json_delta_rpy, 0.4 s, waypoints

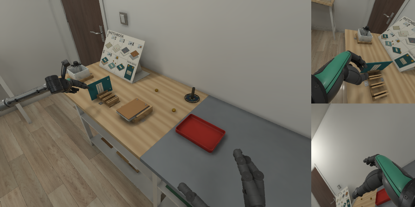R 401 -453 349, 62 78 11, 68 -60 42, 96, tips 15 -12 123, 21 106 124, 4 106 125, -13 107 122, -28 104 102. L 704 270 139, 73 -24 -64, -20 -97 14, 13, tips 15 -33 124, 24 -61 125, 6 -61 125, -10 -41 66, -22 -39 59. Base. Camera 219 -438 638, 68 37 -63, 48 -88 -1

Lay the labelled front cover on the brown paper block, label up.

{"right": {"position": {"x": -0.2, "y": 0.1, "z": 0.2}}, "left": {"position": {"x": 5.1, "y": 32.0, "z": 2.8}, "rotation": {"roll": 7.0, "pitch": -3.7, "yaw": -2.2}, "grip": 0.13, "thumb": {"thumb_x": 0.1, "thumb_y": -0.5, "thumb_z": -0.7}, "index": {"index_x": 0.0, "index_y": 0.1, "index_z": 0.0}, "ring": {"ring_x": 0.0, "ring_y": 0.0, "ring_z": 0.2}, "little": {"little_x": 0.2, "little_y": 0.0, "little_z": 0.0}}, "base": {"forward": -0.2, "left": -0.3, "turn_left": 0.0}}
